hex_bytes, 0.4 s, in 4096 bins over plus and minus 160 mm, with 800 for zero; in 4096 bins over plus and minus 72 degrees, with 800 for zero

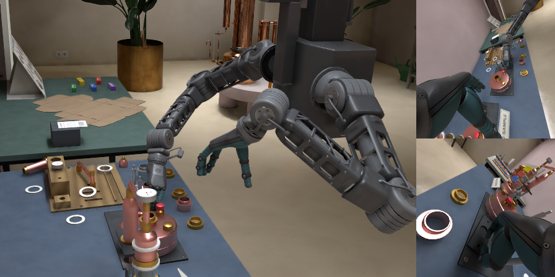R -140 822 1559, -22 97 -4, 18 1 -98, 7, tips 17 30 107, 18 62 108, 6 43 74, -10 40 66. L 71 518 1149, 0 100 0, 82 0 -58, 96, tips 15 12 123, 21 -106 124, 4 -106 125, -13 -107 122. Base. Camera 851, 2 35 94, 100 -5 0

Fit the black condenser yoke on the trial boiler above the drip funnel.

81D80683480280080DB537F47DC7EF7FC819800800800800800800800800800800800800800000800800800800800800800800800800800800800800800
